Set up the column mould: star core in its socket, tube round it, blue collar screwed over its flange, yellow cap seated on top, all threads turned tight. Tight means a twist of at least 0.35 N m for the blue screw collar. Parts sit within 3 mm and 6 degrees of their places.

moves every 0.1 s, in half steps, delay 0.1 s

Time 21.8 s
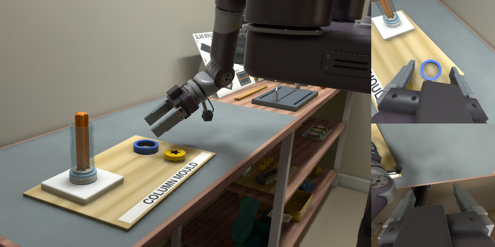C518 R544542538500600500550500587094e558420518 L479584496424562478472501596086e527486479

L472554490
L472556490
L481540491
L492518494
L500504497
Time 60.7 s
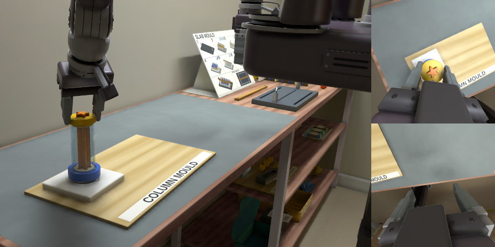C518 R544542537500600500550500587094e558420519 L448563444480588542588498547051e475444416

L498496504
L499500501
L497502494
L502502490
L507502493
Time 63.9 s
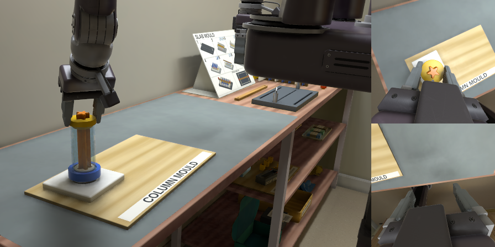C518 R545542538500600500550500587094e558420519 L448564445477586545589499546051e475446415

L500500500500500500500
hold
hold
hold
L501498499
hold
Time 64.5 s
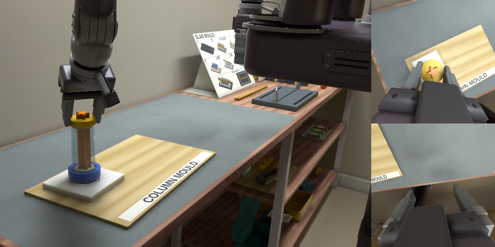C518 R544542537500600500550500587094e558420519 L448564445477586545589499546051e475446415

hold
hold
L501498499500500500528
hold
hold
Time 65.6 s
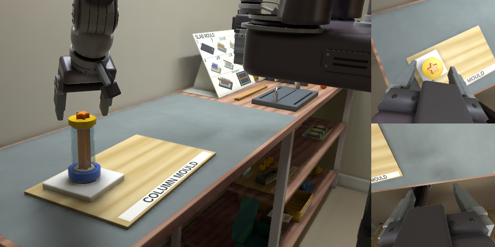C518 R544542538500600500550500587094e558420519 L449558442477586545588499547079e477441414

L521404464499500499500
L518422470
L511450482
L505478493
hold
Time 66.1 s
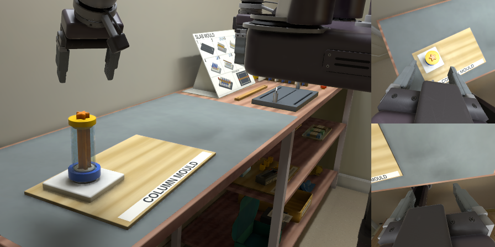C518 R545542537500600500550500587094e558420519 L453538435477587544588499547079e489423407

hold
hold
hold
hold
hold
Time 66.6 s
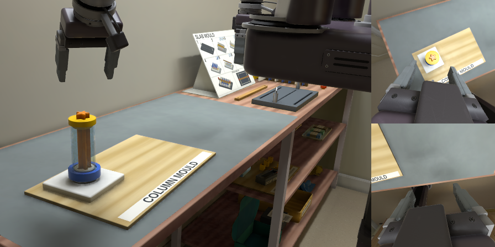C518 R544542537500600500550500587094e558420519 L452538435478587544588499547079e489423407

hold
hold
hold
hold
hold
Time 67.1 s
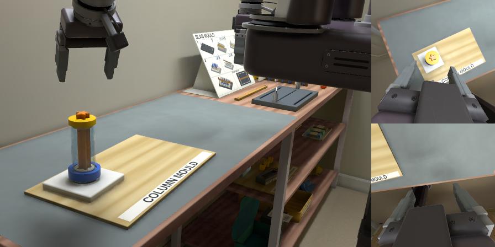C518 R544542537500600500550500587094e558420519 L452538435478587544588499547079e489423407

hold
hold
hold
hold
hold
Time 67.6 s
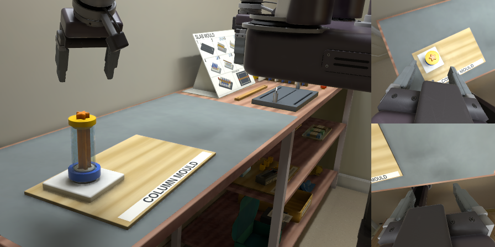C518 R544542537500600500550500587094e558420519 L452538435478587544588499547079e489423407

done
